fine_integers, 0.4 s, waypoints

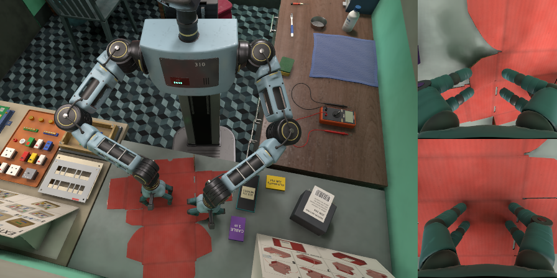R 474 -132 820, 14 1 -99, 9 -100 0, 70, tips 19 -43 131, 19 43 131, -19 41 131, -19 -41 131. L 516 48 833, 2 -23 -97, 9 -97 24, 42, tips 19 28 113, 19 -30 114, -19 -30 114, -19 28 113. Base. Camera 748 104 1834, -47 -4 -88, -3 100 -3
47416,-13183,82008,-31286,-1338,-2178,6983,1857,-4276,13122,1857,4327,13110,-1857,4145,13142,-1857,-4141,13109,51625,4785,83308,29012,1337,173,4202,1857,2826,11291,1857,-2997,11387,-1857,-3002,11389,-1857,2832,11291,0,0,0

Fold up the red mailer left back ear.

47500,-13123,80853,-31220,-1266,-2349,6996,1857,-4268,13084,1857,4274,13057,-1857,3239,13239,-1857,-5048,13203,51653,4060,84432,28934,1301,154,3779,1857,2867,11270,1857,-2589,11031,-1857,-2585,11055,-1857,2843,11286,4,-9,-4
